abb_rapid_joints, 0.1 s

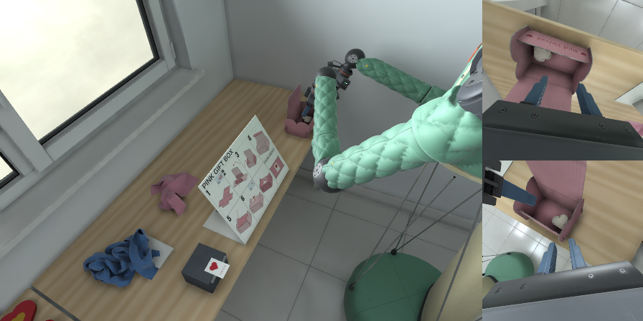R joints -1 24 8 104 -129 82 -49, 675 -409 889, 37 44 -82, 76 -65 0, 24. L joints 34 -3 -61 82 9 -91 71, 706 -262 887, 37 0 -93, -16 99 -6, 57. Torso joints 907. Base. Camera 157 858 1802, 48 -53 -70, -80 -59 -10
T_ROB_R: MoveAbsJ [-0.7,24.0,8.1,104.3,-128.7,82.4,-49.0], vmax, fine, tool0;
T_ROB_R: g_MoveTo 24.3;
T_ROB_L: MoveAbsJ [33.8,-3.5,-61.3,82.4,8.7,-91.2,71.1], vmax, fine, tool0;
T_ROB_L: g_MoveTo 56.6;
Set_torso [906.7];
Set_base [0.0,0.0,0.0];

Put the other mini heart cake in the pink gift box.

T_ROB_R: MoveAbsJ [-0.6,24.1,8.1,104.2,-128.7,82.4,-49.0], vmax, fine, tool0;
T_ROB_L: MoveAbsJ [31.8,1.5,-60.5,89.9,9.0,-95.3,73.1], vmax, fine, tool0;
Set_base [0.0,-0.1,0.0];
